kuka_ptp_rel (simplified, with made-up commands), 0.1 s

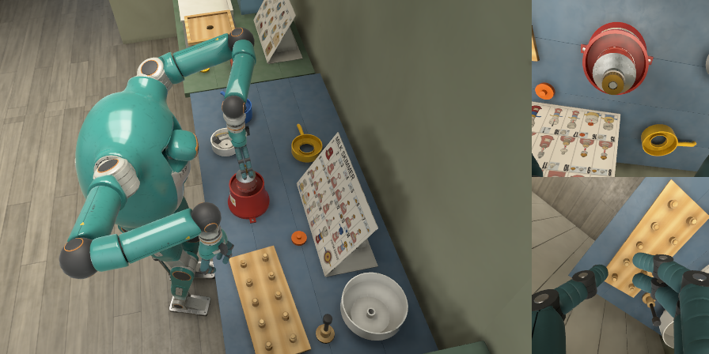R joints 115 108 -99 117 110 -91 -30, 331 -417 322, -1 1 -100, 50 87 0, 24, tips 0 -21 145, 12 20 146, -12 20 146. L joints 105 46 -79 118 -77 82 -154, 334 33 260, 0 -1 -100, -39 92 -1, 126, tips 0 102 126, 12 -102 129, -12 -102 129. Torso joints 486. Base. Camera 566 -1019 1470, -9 62 -78, 100 9 -4

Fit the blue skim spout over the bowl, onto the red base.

R: PTP_REL {A1 0.01, A2 -0.03, A3 0.01, A4 0.01, A5 0.00, A6 -0.01, A7 0.05}
R: GRIP(24.1)
L: PTP_REL {A1 -0.15, A2 2.23, A3 0.28, A4 0.61, A5 0.59, A6 0.42, A7 1.50}
